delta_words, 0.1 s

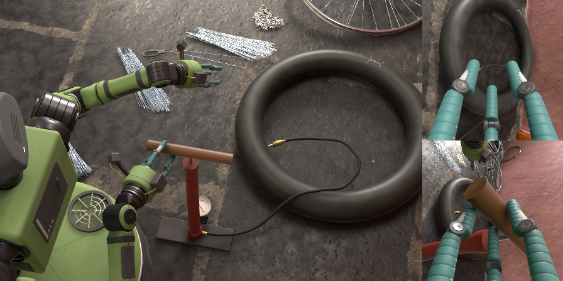R -158 1439 822, 39 22 89, 7 -97 21, 40. L -31 1606 1188, 66 62 43, 52 -79 34, 38. Camera 2007, -2 86 51, 100 2 0

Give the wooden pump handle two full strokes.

R left 4 down 5 away 8 cw 1 close 9 L right 0
